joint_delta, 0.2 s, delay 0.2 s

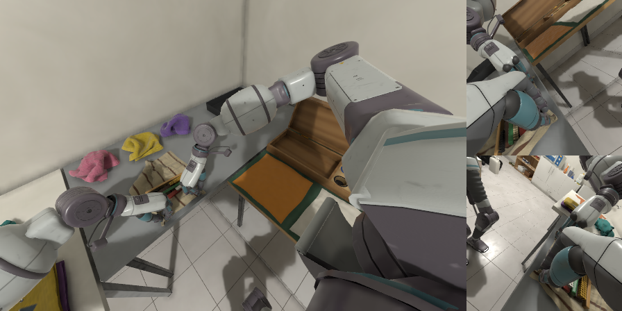R joints 115 61 -117 117 111 -41 -61, 523 -183 821, 0 0 -100, -14 99 0, 0, tips 19 48 154, 25 65 155, 6 62 155. L joints 89 42 -86 116 83 -53 -31, 526 -22 821, 1 0 -100, 14 99 0, 0, tips 21 -51 154, 29 -70 155, 5 -64 155. Torso joints 453. Base. Head -45 48. Camera 184 -55 1408, 47 -47 -74, -71 -71 0

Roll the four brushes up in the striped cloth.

R502503503502502496499500t505528489i503480493m501492496 L502501502502502498501500t503474489i500516494m501509495 B500500500
